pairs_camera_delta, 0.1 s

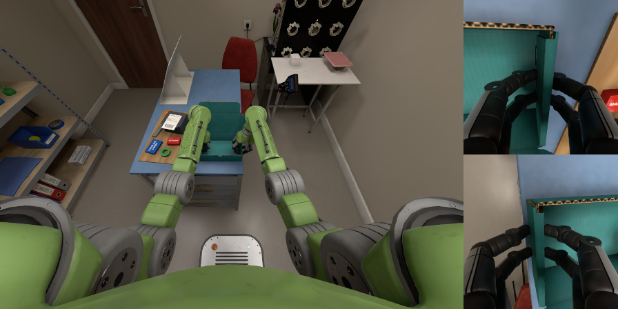R 43 -27 841, -23 52 82, -97 -12 -19, 13, tips 18 -20 144, 18 10 143, -18 10 143, -18 -20 144. L -169 -40 853, -14 48 87, -99 -7 -13, 2, tips 19 9 146, 18 -10 146, -18 -10 145, -18 9 146. Base. Head 0 57. Camera 1571, 0 -54 -84

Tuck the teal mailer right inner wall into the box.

R: position x=+2 y=+4 z=+4 rotation rx=-0.1 ry=-0.8 rz=+0.5 grip=-13 thumb thumb_x=+0 thumb_y=+9 thumb_z=-1 index index_x=+0 index_y=-8 index_z=-2 middle middle_x=+0 middle_y=-8 middle_z=-2 ring ring_x=+0 ring_y=+12 ring_z=-2 | L: position x=+1 y=+0 z=+0 rotation rx=-0.1 ry=-0.1 rz=-0.3 grip=-2 thumb thumb_x=+0 thumb_y=-34 thumb_z=-24 index index_x=-1 index_y=+40 index_z=-27 middle middle_x=+0 middle_y=+41 middle_z=-29 ring ring_x=-1 ring_y=-42 ring_z=-32 | base forward=+0 left=+0 turn_left=+0.0
